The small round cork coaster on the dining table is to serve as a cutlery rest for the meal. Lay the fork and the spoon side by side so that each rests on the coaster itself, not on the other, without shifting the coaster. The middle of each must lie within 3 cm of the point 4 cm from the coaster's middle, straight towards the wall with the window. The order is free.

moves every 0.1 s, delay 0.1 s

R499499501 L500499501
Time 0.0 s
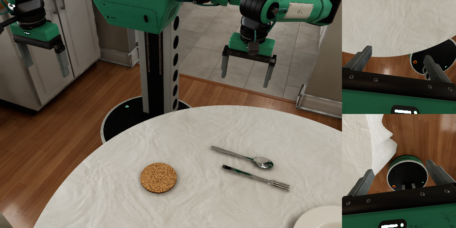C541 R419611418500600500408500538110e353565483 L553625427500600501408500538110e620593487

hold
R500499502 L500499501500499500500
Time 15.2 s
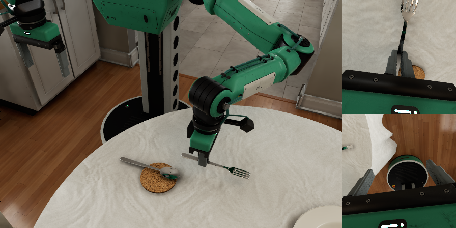C541 R419611418500600500408500538110e353565483 L516655377502600500461501408009e582612439

L448500501499500499500e461509478
L448501500e459507479
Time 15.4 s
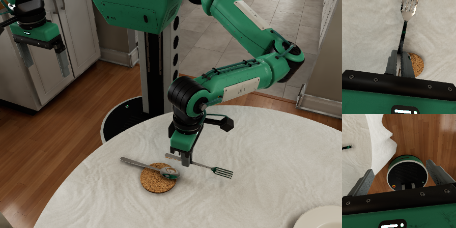C541 R419611418500600500408500538110e353565483 L505656377503600499461500408009e574614434

L448503500499500499500e457508481
L450506500e457509483
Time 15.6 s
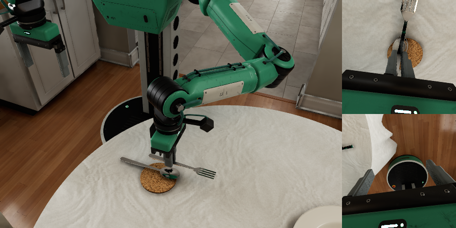C541 R419611418500600500408500538110e353565483 L494656377503600499461500408009e566616430

L453509501500500499500
L462508501
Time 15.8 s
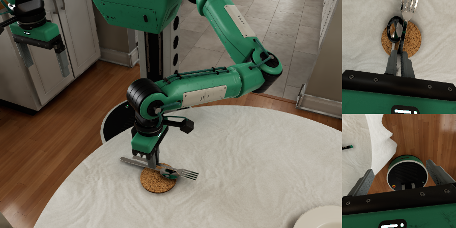C541 R419611418500600500408500538110e353565483 L483658377504600499461500408009e557618427

L473507501499500500500
L487503501
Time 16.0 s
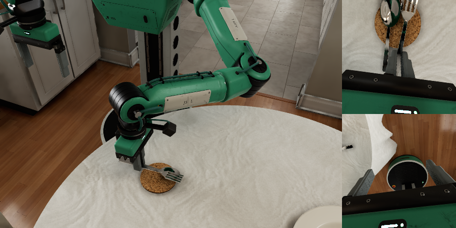C541 R419611418500600500408500538110e353565483 L476660377505600499461501408009e552619426

L496500501
hold
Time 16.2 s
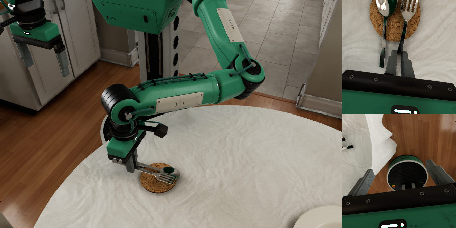C541 R419611418500600500408500538110e353565483 L474661377504600498461500408009e551619426

hold
L500509501
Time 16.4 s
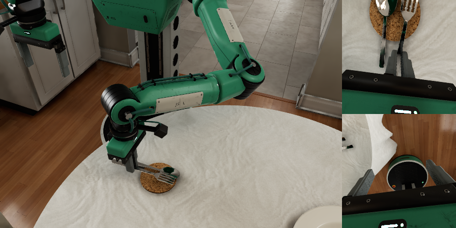C541 R419611418500600500408500538110e353565483 L474661377504600498461500408009e551619426

L500518501500500499500
L500518501
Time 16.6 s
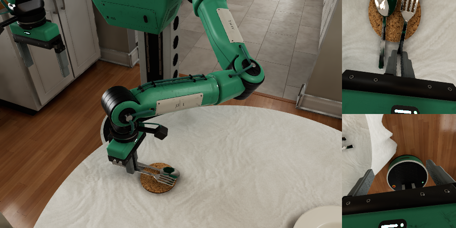C541 R419611418500600500408500538110e353565483 L474665377505600498461500408009e551621426

L499511501
L499505502
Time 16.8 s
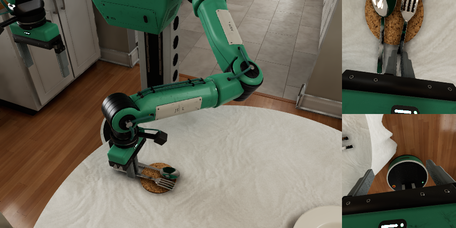C541 R419611418500600500408500538110e353565483 L474668377505600498461500408009e550622427

L500501502
hold
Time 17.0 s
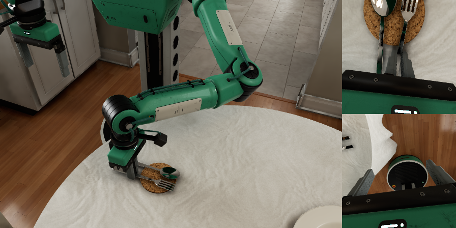C541 R419611418500600500408500538110e353565483 L474668377505600498461500408009e551622427

hold
L500499501500499500516
hold
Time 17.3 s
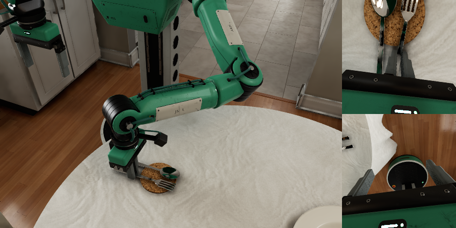C541 R419611418500600500408500538110e353565483 L474668377505600498461500408009e551622427

hold
hold
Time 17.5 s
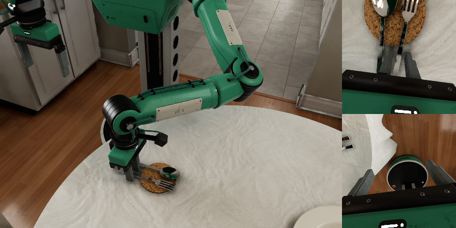C541 R419611418500600500408500538110e353565483 L474668377505600498462500408025e551622427

L499497501
L499488501
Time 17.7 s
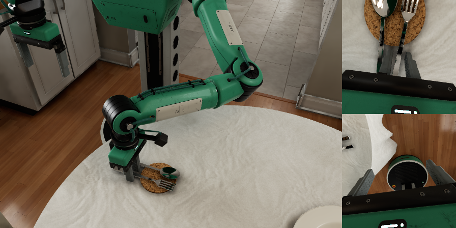C541 R419611418500600500408500538110e353565483 L474668377505600498462500408025e551622427

L500476502
L502462507e502485495
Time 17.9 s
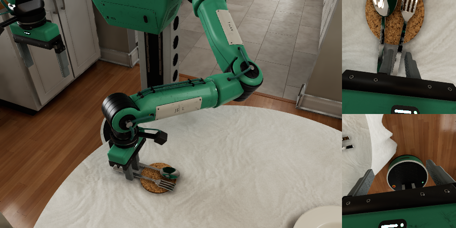C541 R419611418500600500408500538110e353565483 L474664377505600498462500408025e551621426

L503453512e507475493
L506450519e514464492
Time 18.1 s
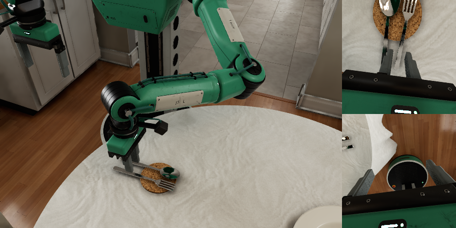C541 R419611418500600500408500538110e353565483 L475654379505600498462500408025e553616425

L508454524e519459494
L508464523e517465497
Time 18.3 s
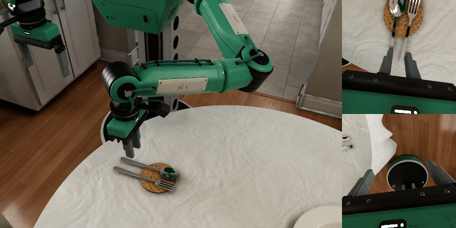C541 R419611418500600500408500538110e353565483 L476645384505600498462500408025e557607424

L506475519e510479499
L503487511
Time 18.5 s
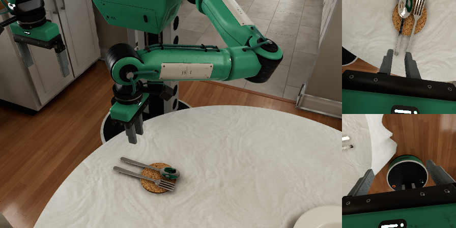C541 R419611418500600500408500538110e353565483 L478639388505600498462500408025e560602424

hold
hold
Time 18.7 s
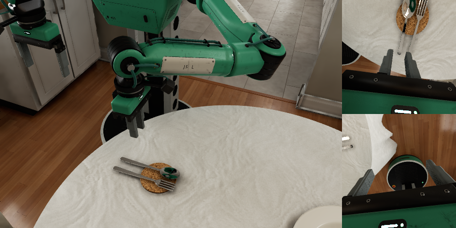C541 R419611418500600500408500538110e353565483 L478638388505600498462500408025e561602424

hold
hold
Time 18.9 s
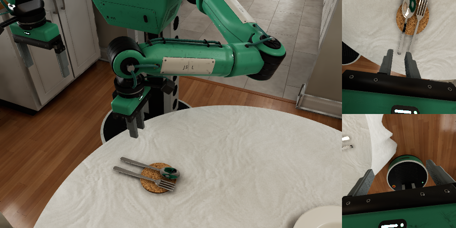C541 R419611418500600501408500538110e353565483 L478638388505600498462500408025e561602424

hold
hold
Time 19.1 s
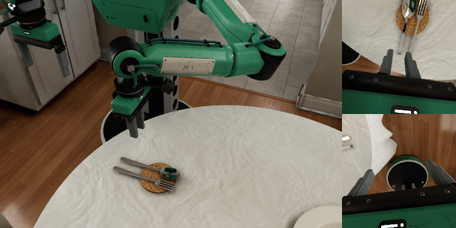C541 R419611418500600500408500538110e353565483 L478638388505600498462500408025e561602424

hold
hold
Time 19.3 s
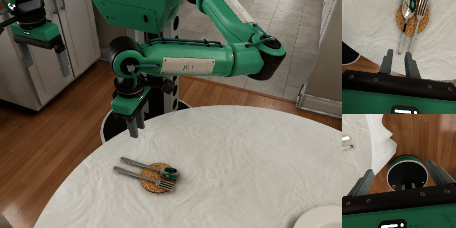C541 R419611418500600500408500538110e353565483 L478638388505600498462500408025e560602424

hold
hold
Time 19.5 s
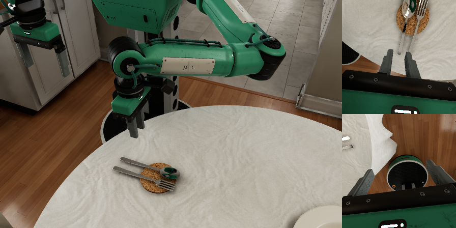C541 R419611418500600500408500538110e353565483 L478638388505600498462500408025e560602424

done
